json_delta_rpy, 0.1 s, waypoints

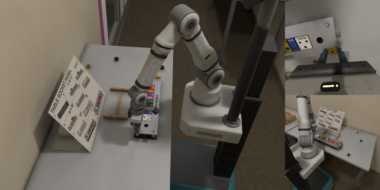R 372 265 62, 0 0 -100, -2 100 0, 34. Base. Camera 179 1176 1145, 14 -72 -68, -98 -20 1

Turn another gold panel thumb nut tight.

{"arm": {"position": {"x": -0.3, "y": 0.0, "z": 0.5}, "rotation": {"roll": 0.0, "pitch": 0.0, "yaw": -0.1}, "grip": 0.19}, "base": {"forward": 0.0, "left": 0.1, "turn_left": 0.0}}
